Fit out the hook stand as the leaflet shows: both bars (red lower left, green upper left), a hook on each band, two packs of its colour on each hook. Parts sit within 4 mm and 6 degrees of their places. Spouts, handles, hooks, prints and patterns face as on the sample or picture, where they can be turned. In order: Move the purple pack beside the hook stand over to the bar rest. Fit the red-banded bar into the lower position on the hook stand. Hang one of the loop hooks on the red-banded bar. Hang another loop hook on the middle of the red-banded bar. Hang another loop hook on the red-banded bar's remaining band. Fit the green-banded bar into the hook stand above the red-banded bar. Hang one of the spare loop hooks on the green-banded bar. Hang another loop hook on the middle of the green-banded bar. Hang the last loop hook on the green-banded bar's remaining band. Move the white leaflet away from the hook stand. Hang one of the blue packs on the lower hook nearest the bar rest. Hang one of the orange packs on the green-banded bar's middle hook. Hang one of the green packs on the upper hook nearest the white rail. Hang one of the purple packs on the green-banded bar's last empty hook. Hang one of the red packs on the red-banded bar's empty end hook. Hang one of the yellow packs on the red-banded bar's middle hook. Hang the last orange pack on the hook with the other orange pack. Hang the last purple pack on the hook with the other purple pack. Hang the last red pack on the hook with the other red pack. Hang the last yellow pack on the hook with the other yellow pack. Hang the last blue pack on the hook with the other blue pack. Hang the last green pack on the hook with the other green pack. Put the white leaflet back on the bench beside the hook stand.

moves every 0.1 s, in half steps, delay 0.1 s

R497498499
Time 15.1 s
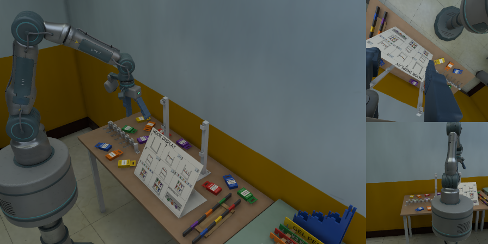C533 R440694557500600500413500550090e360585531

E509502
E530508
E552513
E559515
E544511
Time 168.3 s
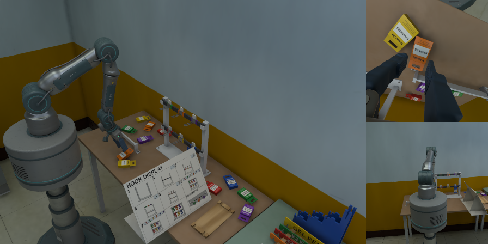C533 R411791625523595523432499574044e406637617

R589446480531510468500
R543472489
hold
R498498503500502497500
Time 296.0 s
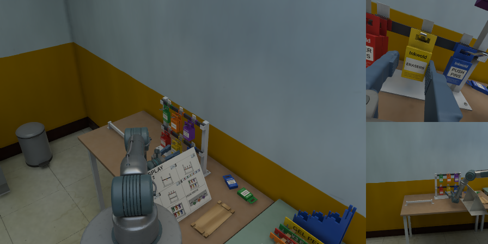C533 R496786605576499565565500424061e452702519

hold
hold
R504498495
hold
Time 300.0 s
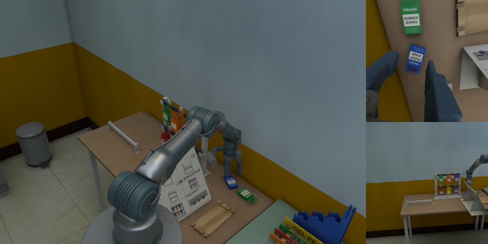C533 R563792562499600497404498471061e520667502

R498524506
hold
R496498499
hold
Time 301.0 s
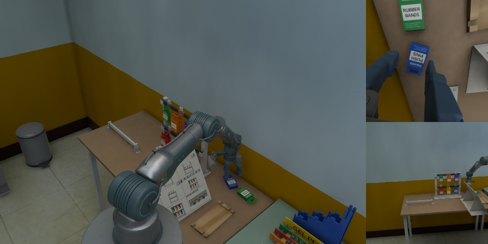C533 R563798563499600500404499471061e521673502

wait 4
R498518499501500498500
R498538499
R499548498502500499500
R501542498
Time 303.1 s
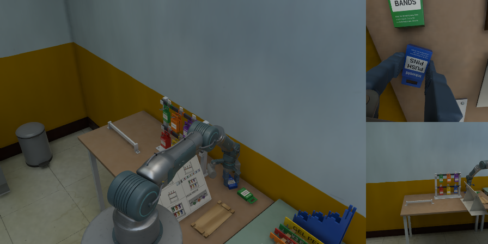C533 R563811564500600501404501471048e521685502

R498460499501500498500
R496428505506498495500
R492406512512496495500
R491382524519496493500
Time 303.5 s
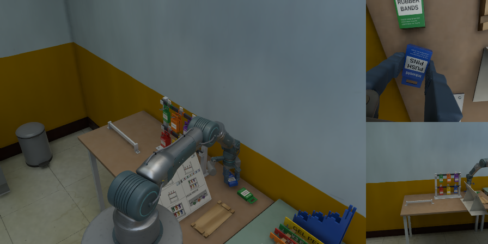C533 R563804564502600503404502471048e521677502

R486374531524496491500
R483368539527498488500
R481368538528498486500
R480368540531500483500
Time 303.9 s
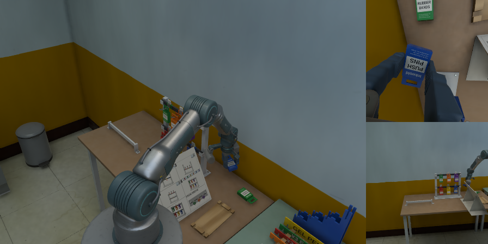C533 R561779570509598519406514470048e516651499

R480370539534502482500
R477370540537504481500
R476370542537506482500
R471370542540508481500
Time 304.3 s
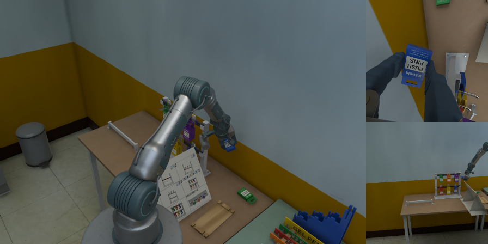C533 R557752579521589542408533477048e507629493

R465372544542510480500
R453378546545514479500
R440384549547516481500
R424398545549518482500
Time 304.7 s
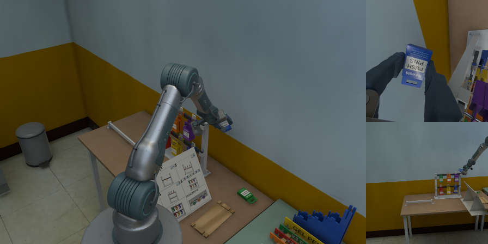C533 R549726588536569563413549496048e496614486

R407412542549516484500
R391432535547516484500
R379450528544514484500
R373474517542514486500
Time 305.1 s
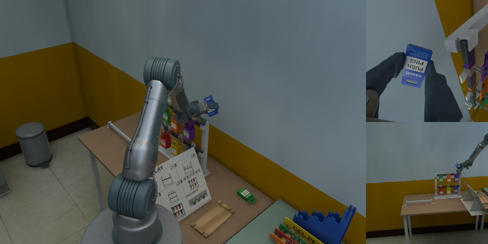C533 R531707597551540576421556525048e481610487

R370496507539512488500
R375522498536512492500
R381544491531510495500
R398566483527508498500
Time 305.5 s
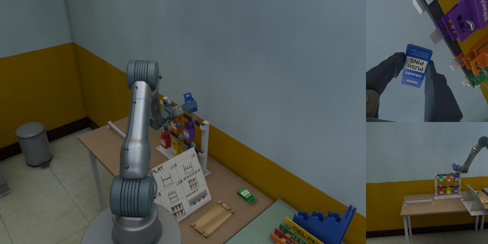C533 R505706599561514578428551547048e464617497

R417582476524508502500
R443598474521510506500
R460608472520510508500
R481618471517508512500
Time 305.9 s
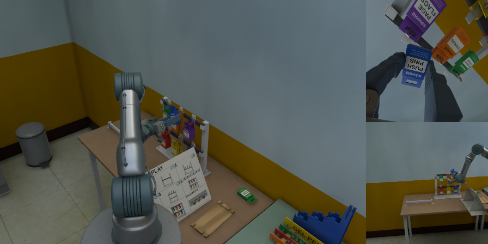C533 R487722595567501574432541561048e450635508

R497624470515508513500
R508626471515508516500
R513628471515508516500
R521626473517506517500
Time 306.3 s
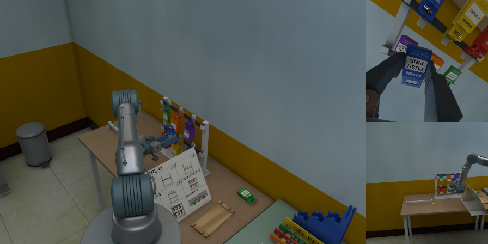C533 R485748590572499570433527569048e444658517

R530622476516506518500
R535608484516506518500
R538588495516504515500
R536558502514502512500
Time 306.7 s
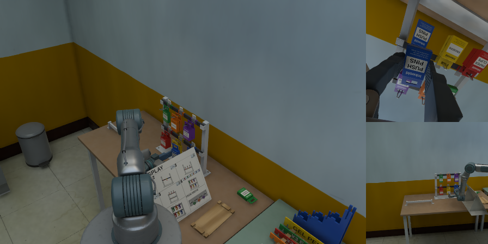C533 R490774585575500566434510575048e446682520

R530532506509500508500
R515512505504500505500
R506502501
hold
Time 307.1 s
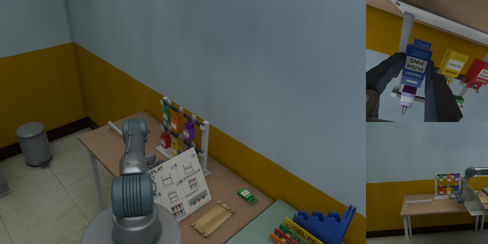C533 R496783587576500565435500576048e450692520

hold
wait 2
R503496497
hold
R503496497
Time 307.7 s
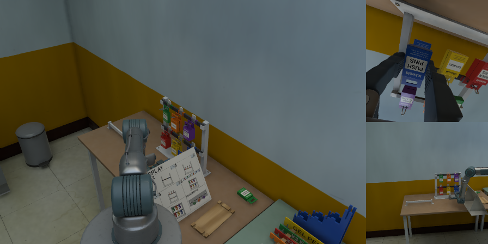C533 R496783587576500565435500576048e450692520

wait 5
R507496504503500500500
R516496510
R521496512502502500500
R518496510
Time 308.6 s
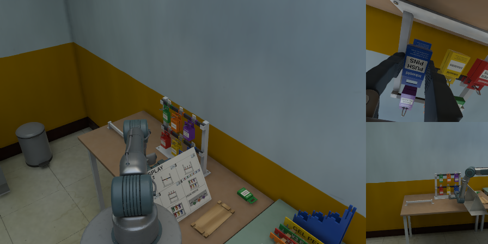C533 R498783588576499565435499576048e452692520

R515500510502500501500
R513502509
R515502509
R513502509
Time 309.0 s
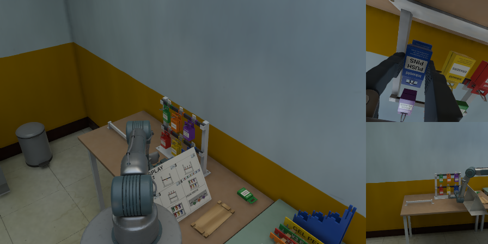C533 R501783591576499565435499576048e455694520

R516502510
R516500510
R511500507
R504502502
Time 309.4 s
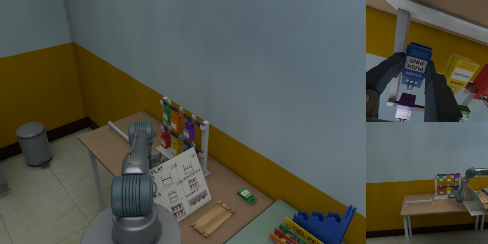C533 R504784594576498565435499576048e457696520

hold
hold
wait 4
R501498497500500500513
hold
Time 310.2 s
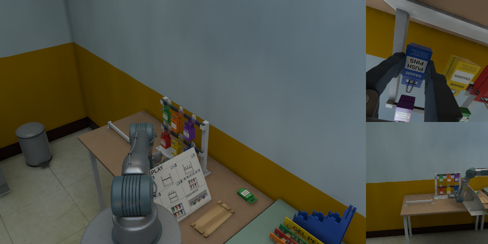C533 R505785594576499565435499576048e457697520

hold
hold
hold
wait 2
R497496499
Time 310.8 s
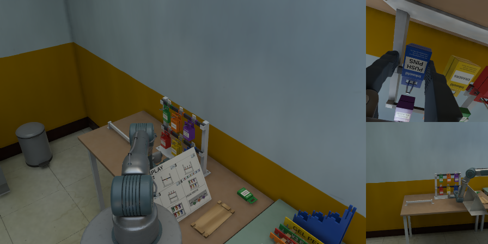C533 R505785594576499565435499576061e458697520

hold
hold
hold
R486496485
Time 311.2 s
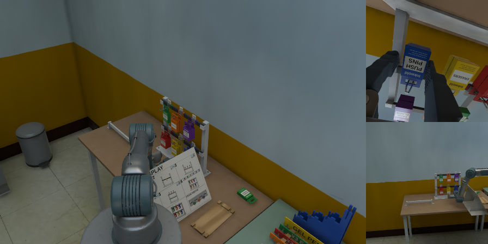C533 R504785594576499565435499576061e457697520

R470496474499500498500
R461486468491502496500
R465472468481504496500
R473442473468508491500
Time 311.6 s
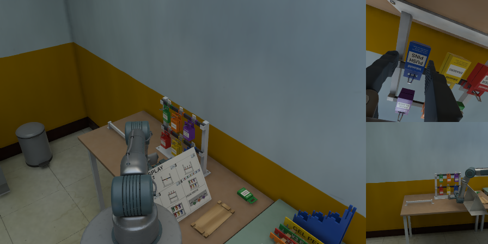C533 R498784590577500564436503576061e453694520

R480414474455510489500
R492386474444510490500
R504372472442510492500
R520374468445508499500
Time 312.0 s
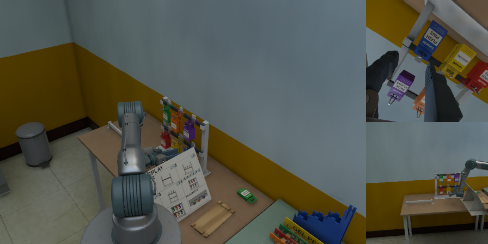C533 R495766585580515557441533574061e448670519

R536386463450506506500
R557404456457506516500
R575422454463508522500
R592442459470504530500
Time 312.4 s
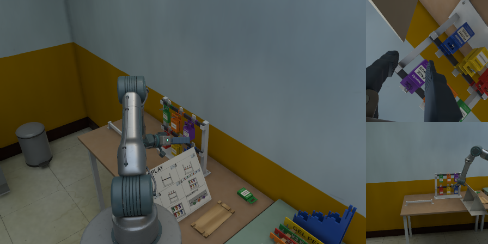C533 R503744577580538546441553561061e453637510

R606460469474498536500
R615486476479490540500
R618508477479482543500
R615532472481472546500
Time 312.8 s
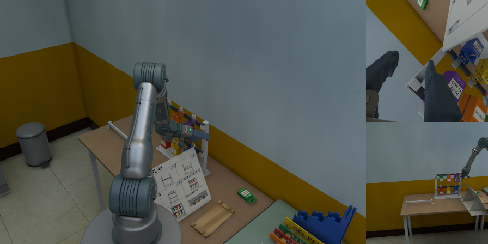C533 R525739571565564540426546548061e472618497

R612546466484466547500
R605562460485458543500
R598572454488452538500
R586584446489448531500
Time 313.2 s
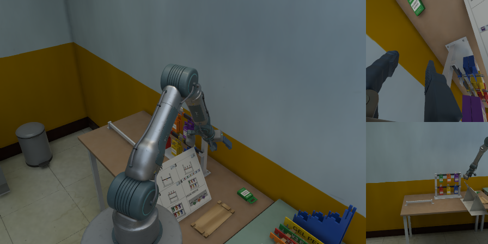C533 R549750565531585543405524521061e498617488

R581588443493448526500
R575590441496446522500
R572590436498444518500
R566590434502444514500
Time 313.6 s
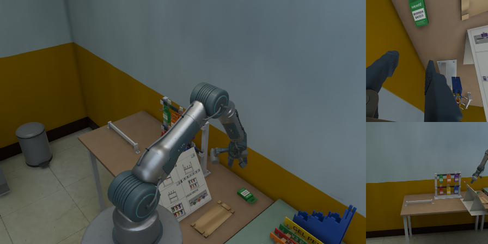C533 R566768554497590543402506481061e523633484

R560590435505446512500
R548588443505452508500
R535580454506460505500
R518560473505474503500
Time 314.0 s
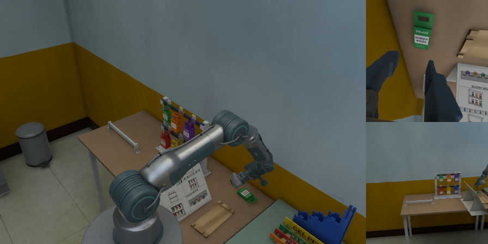C533 R579788541474588540416499446061e542658477

R508542488504486501500
R500520497501494498500
hold
hold
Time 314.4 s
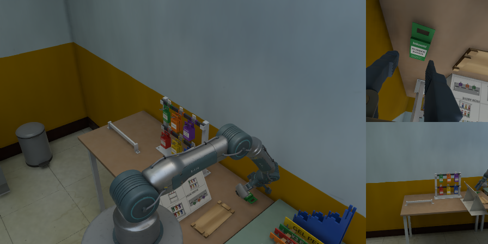C533 R581796538469586539422500438061e547671475

hold
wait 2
R496498502
hold
R494496501
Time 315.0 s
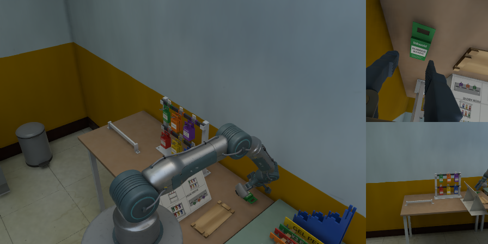C533 R581796539469587539421500438061e546671476

R496496499
hold
hold
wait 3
R495516504
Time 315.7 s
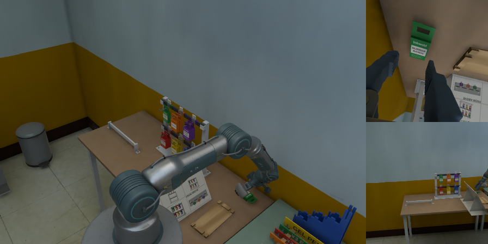C533 R580796539469587539421500438061e546671476

R494536508
R493546509
R494540511501502498500
R494534508
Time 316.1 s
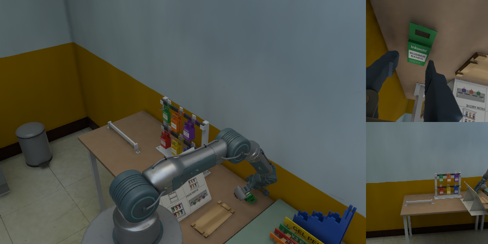C533 R580803541469587539421500438061e546677477

R494528505
R495514504
hold
hold
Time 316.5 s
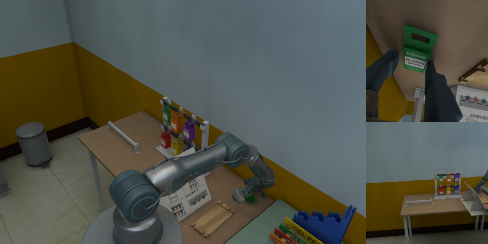C533 R579808542470587540421500439061e546683478

R498496499
R498498499500500500483
hold
hold
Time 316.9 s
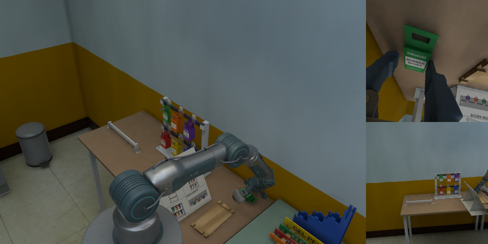C533 R579808542470587540421500439058e546683478

hold
hold
hold
R496478499
R493460500498498499500
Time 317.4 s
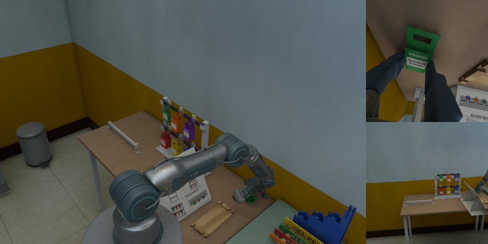C533 R579808542470587540421500439048e546683478

R482434501494492498500
R463420502487484500500
R442402502477474500500
R425396502469468500500
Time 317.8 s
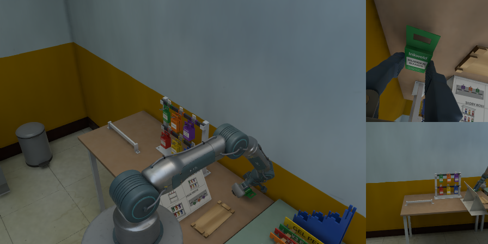C533 R576797542468588535424499435048e544671480

R415394504463464496500
R412396504460464492500
R412396502458466487500
R412396501459468482500
